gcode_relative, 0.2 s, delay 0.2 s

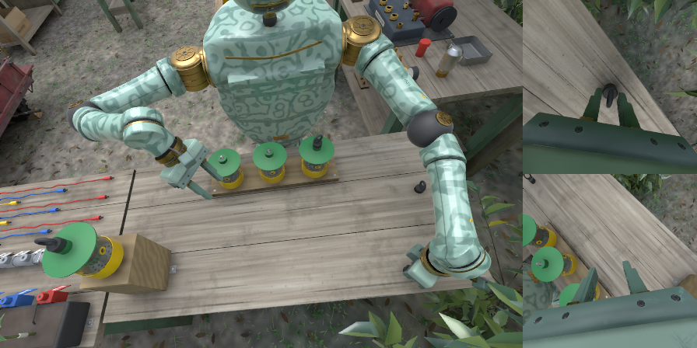R 432 -201 1059, 23 41 -88, 87 -50 0, 46. L 651 295 851, 0 0 -100, 60 -80 0, 28. Base. Camera 726 -32 1581, -51 -7 -86, 8 99 -12

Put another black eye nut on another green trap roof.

T2 G91 G1 X0.2 Y-0.1 Z0.7 A0.0 B0.0 C0.0 S6.0
